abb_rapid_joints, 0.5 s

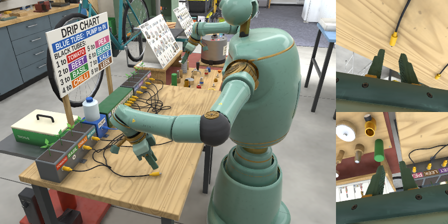R joints 122 86 -102 133 105 -92 76, 456 -360 155, 42 0 -91, 0 100 1, 30. L joints 67 86 -62 101 146 -126 -95, 355 469 63, -36 -18 -92, 44 -90 0, 30. Torso joints 230. Base. Camera 75 1173 692, 26 -83 -49, -96 -29 -2
T_ROB_R: MoveAbsJ [121.7,85.8,-101.5,132.6,105.2,-92.2,76.0], vmax, fine, tool0;
T_ROB_R: g_MoveTo 29.7;
T_ROB_L: MoveAbsJ [66.6,85.9,-61.6,101.2,146.0,-125.6,-94.6], vmax, fine, tool0;
T_ROB_L: g_MoveTo 29.6;
Set_torso [230.4];
Set_base [0.0,0.0,0.0];

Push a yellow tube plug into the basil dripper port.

T_ROB_L: MoveAbsJ [61.9,84.1,-63.0,99.0,138.5,-117.0,-101.5], vmax, fine, tool0;
